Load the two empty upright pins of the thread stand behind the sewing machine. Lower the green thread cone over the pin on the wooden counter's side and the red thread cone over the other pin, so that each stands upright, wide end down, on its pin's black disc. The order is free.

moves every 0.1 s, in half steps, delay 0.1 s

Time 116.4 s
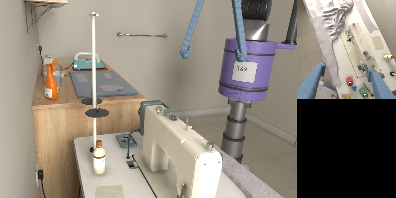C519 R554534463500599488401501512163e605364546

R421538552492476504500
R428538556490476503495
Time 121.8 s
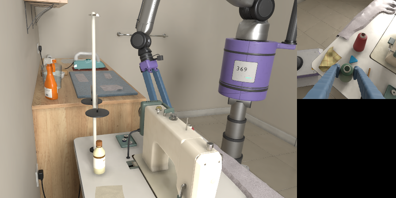C519 R529623531535589472437500423052e527426574

R499450502
R494422501500502500500
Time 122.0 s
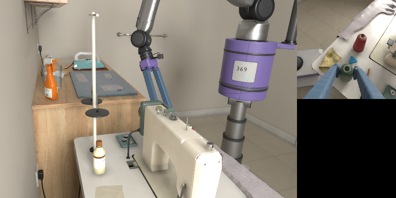C519 R529621531535589471436500423052e527425574

R486406495498506499500
R467402488500516497500
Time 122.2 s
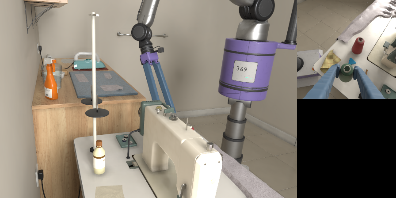C519 R528611531534589471435499424052e530418575

R451408482500524497500
R436414476500530497500
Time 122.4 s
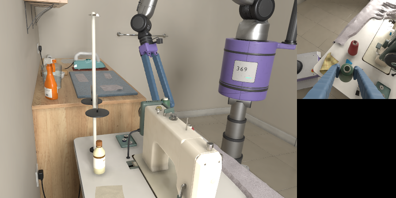C519 R524601530532589468430500429052e534410577

R431420473498534499500
R425420474500536500500
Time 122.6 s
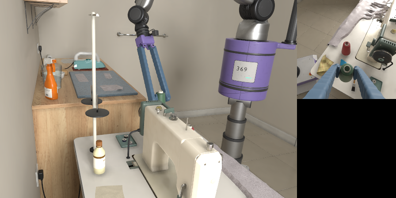C519 R519594528530589466424500435052e536404580

R427420475499536502500
R428420473497536500500
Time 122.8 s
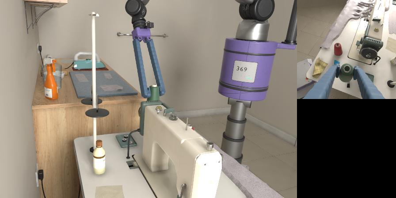C519 R509584524524589462414501449052e539399582

R427420472497534500500
R425420474500534500500
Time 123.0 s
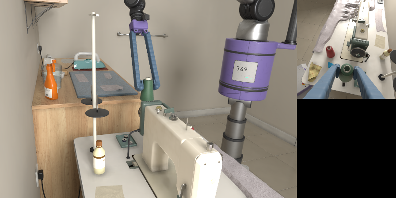C519 R501576521518589459408500460052e542394583

R424422473500536500500
R422428471499538502500
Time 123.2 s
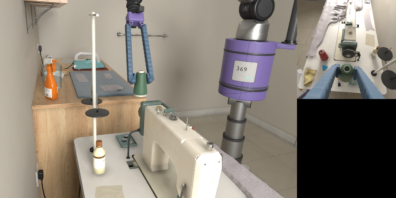C519 R493567518513589457404501473052e545390584

R418434471498538503500
R413442470499538502500
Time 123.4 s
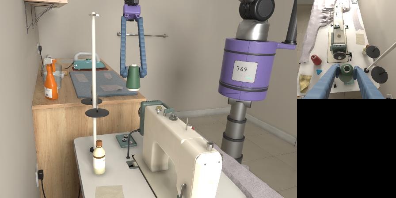C519 R484560514507589456401501486052e547387584

R412452469499536502500
R407464465499536502500
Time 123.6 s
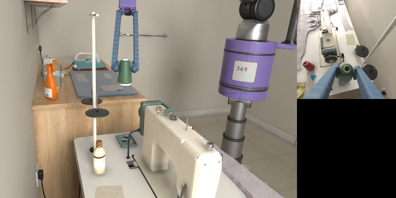C519 R475555511501590456400501500052e549386584

R404472463498538503500
R405480464498536503500
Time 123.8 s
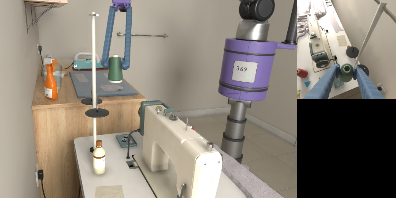C519 R464551507495590456401502513052e549387582

R410488468498534503500
R427494475498528503500
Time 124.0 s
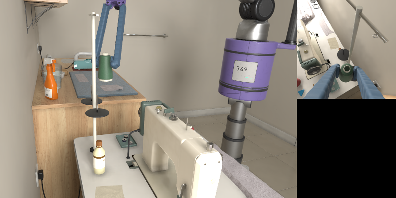C519 R454550503490590457403502526052e547389580

R451500482499518504500
R477498491499510504500
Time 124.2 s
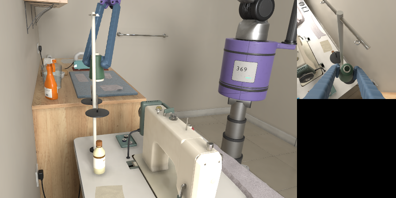C519 R447550501486590458406502535052e546392578

hold
hold
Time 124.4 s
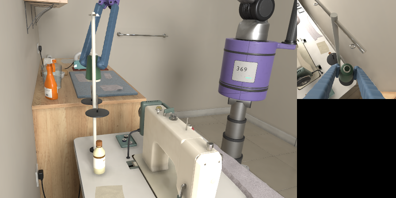C519 R445550500483589458407500537052e545393576

hold
R493510503
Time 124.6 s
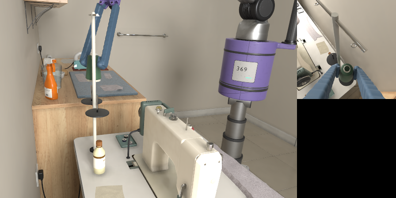C519 R445550500483589458407500537052e546393576

R487524501
R487540501
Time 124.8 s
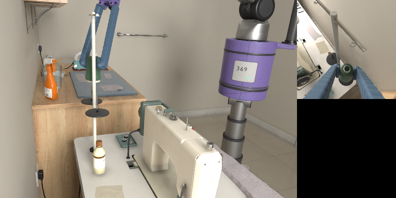C519 R444552500483589458407500537052e545394576

R496548502499500502500
R500550503
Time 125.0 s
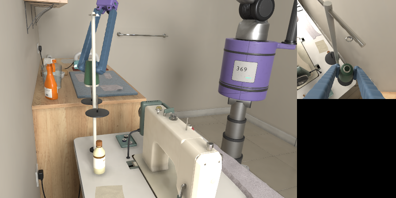C519 R443557500484589458407500537052e542397576

R503550502
R502548501
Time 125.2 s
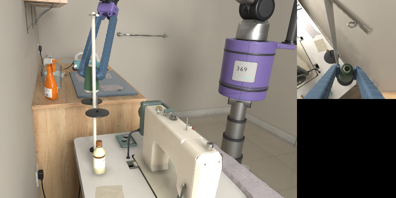C519 R443562500483589458407500537052e541400575

R502542501
R500530500
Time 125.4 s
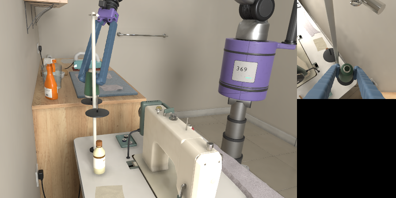C519 R443569500483589458407500537052e539403574

R500518503
R502508501
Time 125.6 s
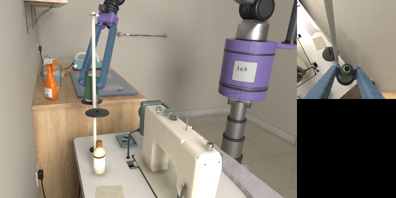C519 R443572500483589458407500537052e537406574

hold
hold
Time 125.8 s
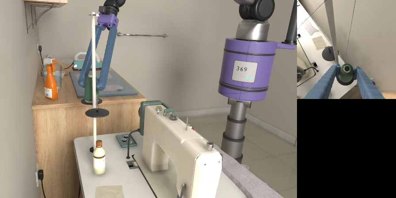C519 R443573500483589458407500537052e537406574

hold
R500498503500500500516
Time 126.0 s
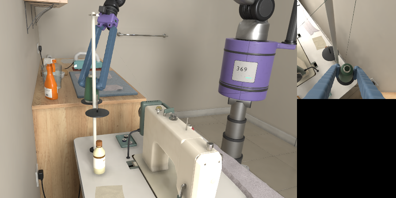C519 R443573500483589458407500537052e537406574

hold
hold
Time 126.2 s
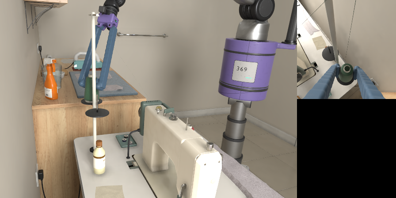C519 R443573500483589458407500537062e537406574

hold
R503492502
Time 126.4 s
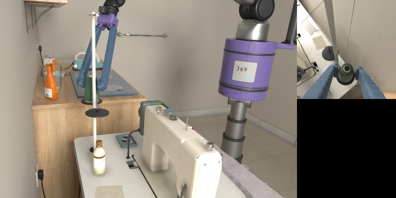C519 R443573500483589458407500537069e537407574

R505476511
R508456520500500500505
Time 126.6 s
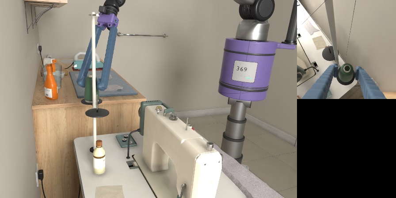C519 R443572500483589458407500537069e537406574

R515432530
R523418536501502498508
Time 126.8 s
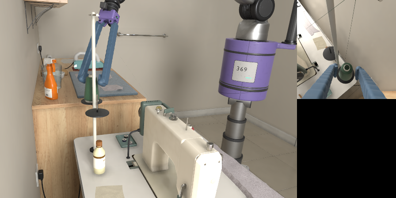C519 R444567503483589458407500537073e539403575

R543416533502510497500
R561426521505516496500
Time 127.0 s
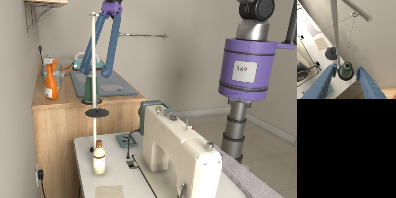C519 R447558506482589458408500539077e543396578

R574446503509522494500
R577468491510526493503
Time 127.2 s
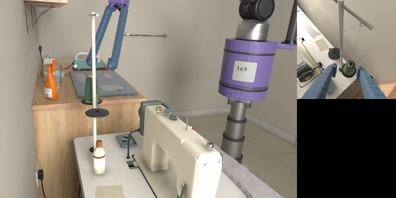C519 R454551508479590461411500546077e550386580

R572482485510526493500
R568484487510524493500
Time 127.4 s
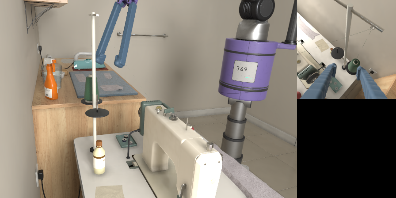C519 R462548507477591466416500555080e557380577

R564482489507522493500
R560484489507522493503
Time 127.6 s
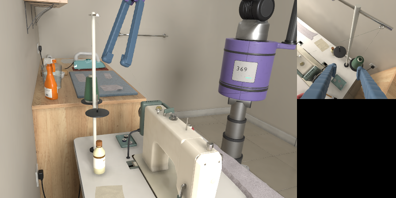C519 R469547505476593470421500562080e563375574

R557486489507522493500
R560486489506522492500
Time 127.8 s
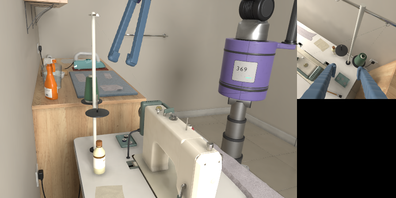C519 R475545504476594474427500568083e569372571

R561488490505522493500
R561490490505522493500
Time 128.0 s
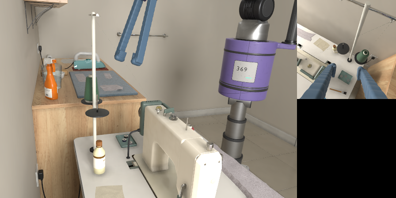C519 R482544503476594478433500574083e573370569

R563492488503524495500
R564498489503526495504
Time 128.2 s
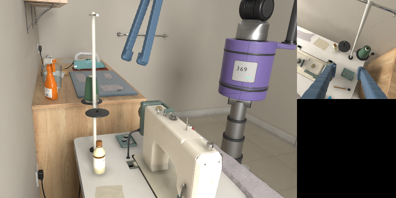C519 R488543501475595481439500579083e577368567

R564502489502526494500
R564506489502526494505
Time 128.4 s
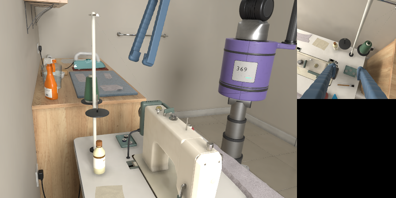C519 R495544500475595485447500585083e582366564

R560512489501524496500
R560516489501524498507
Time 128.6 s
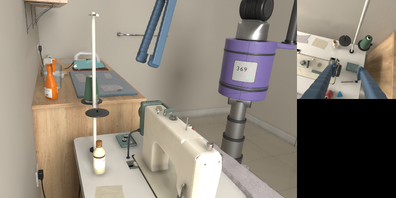C519 R502545499475596488456500590083e585365562

R559518490500524500500
R556520491500524500500
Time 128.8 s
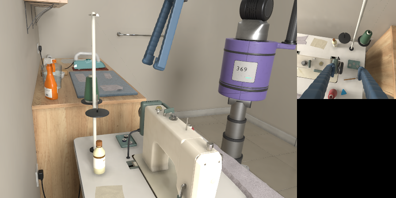C519 R506546497474596489462500592090e588365559

R550522492498524499500
R549526493500522500500
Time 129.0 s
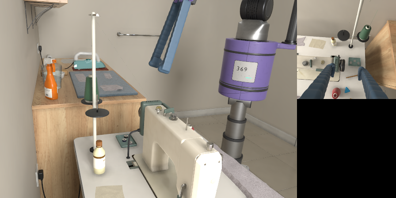C519 R514549496472596492472500596090e591365556

R546526494499520502500
R545528493499520502503
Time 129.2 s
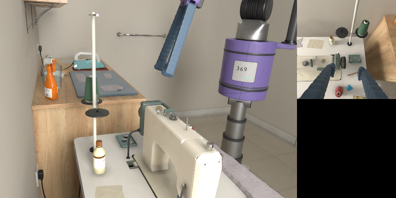C519 R519552495471596494480500598090e593366553

R542530493499520502500
R539530493499520504500
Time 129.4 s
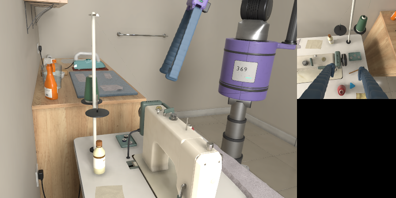C519 R523556494470595496488500599093e595367549

R542532493499520504500
R543534494499520504500
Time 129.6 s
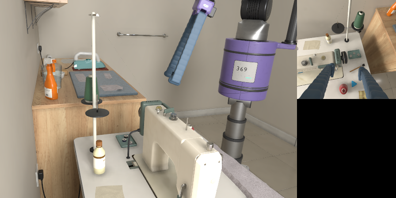C519 R528559493467595498495500600093e597368545

R545538493499522504500
R550544492499524504504
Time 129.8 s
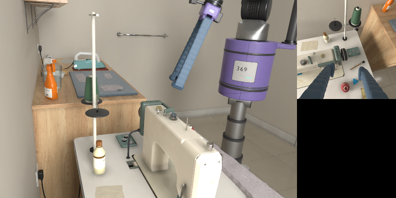C519 R532564492466594501503500600093e599371540

R559550490501526506500
R564554489503530507504
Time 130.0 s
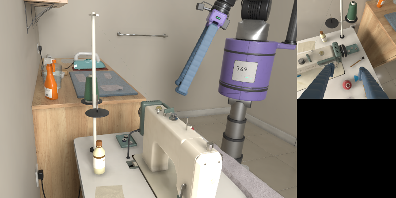C519 R536567491465593503510500600096e602374534

R569560486501534508500
R571564487501536508500
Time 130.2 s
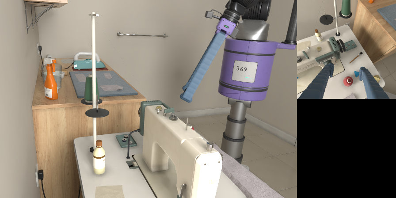C519 R545575490462592510524500597100e605379526

R566566490503536507500
R558566495501534506504
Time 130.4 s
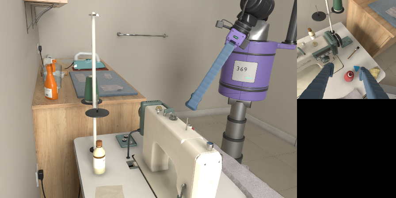C519 R553583488461590516537500593100e610387517

R538570502502534504500
R515570510502532501500
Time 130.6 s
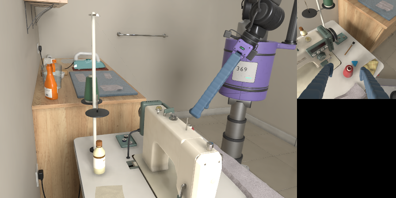C519 R558590488461589522549500587104e614395509

R498558513498526499500
R491540513497516500500
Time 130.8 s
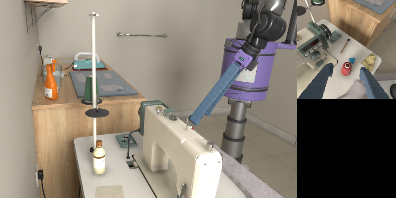C519 R559598489463589528559499581104e613403503

R496516509497508500500
hold
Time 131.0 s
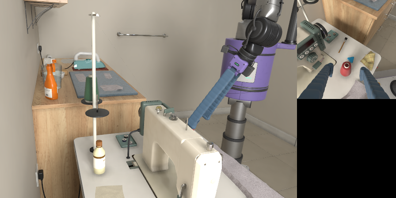C519 R558602490464589530563500577104e611408501

hold
hold
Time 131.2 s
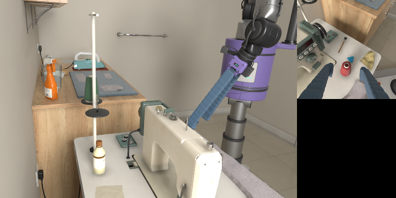C519 R558602490465589529564500577104e610409501

R494512505500500500497
R487530511500500500492
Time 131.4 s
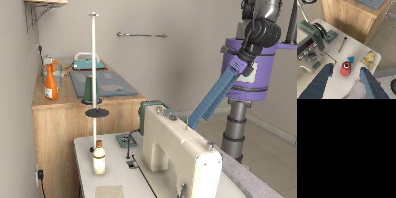C519 R558602490465589529564500577104e610408501

R478550517
R474558519498500499488
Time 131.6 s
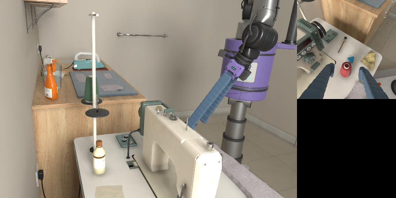C519 R556607491465589529564500577096e608411500

R475560521
R476556520499498502494
